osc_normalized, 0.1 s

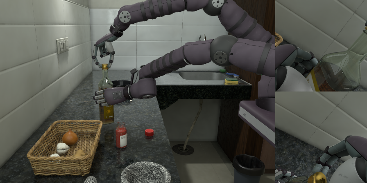R 784 -324 288, -1 0 -100, 97 -23 -1, 23, tips 15 22 139, 24 59 140, 6 62 140, -9 34 60, -22 33 55. L 785 -329 142, 42 -83 -36, -89 -45 1, 55, tips 15 -8 140, 21 -77 141, 4 -78 141, -12 -78 136, -28 -74 121. Camera 643 752 467, -1 -96 -27, -100 1 0

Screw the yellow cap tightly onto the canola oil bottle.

[0.001, -0.003, 0.003, -0.004, 0.000, -0.267, 0.86, 0.000, 0.000, 0.000, 0.000, 0.000, 0.000, 0.000, 0.000, 0.000, 0.000, 0.002, -0.006, 0.000, 0.002, -0.006, 0.000, 0.001, 0.000, 0.000, 0.000, 0.000, 0.30, 0.000, 0.000, 0.000, 0.000, 0.000, 0.000, 0.000, 0.000, 0.000, 0.000, 0.000, 0.000, 0.000, 0.000, 0.000]
